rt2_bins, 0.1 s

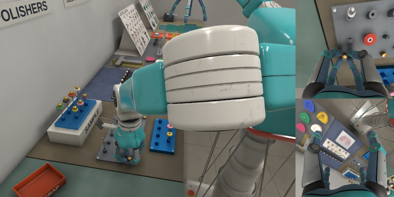R 354 -223 1182, 0 0 -100, 0 100 0, 126, tips 0 -73 123, 72 0 123, 0 72 123, -72 0 123. L 431 301 870, 1 0 -100, 72 -70 1, 19, tips 0 16 124, 16 0 123, 0 -16 123, -17 0 123. Camera 293 676 1341, 20 -81 -55, -96 -26 4

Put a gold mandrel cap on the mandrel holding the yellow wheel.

0 128 128 128 128 128 128 0 128 128 128 128 128 128 128 128 128 128 128 128 129 128 127 128 128 128 237 128 128 128 128 128 128 128 129 127 128 128 128
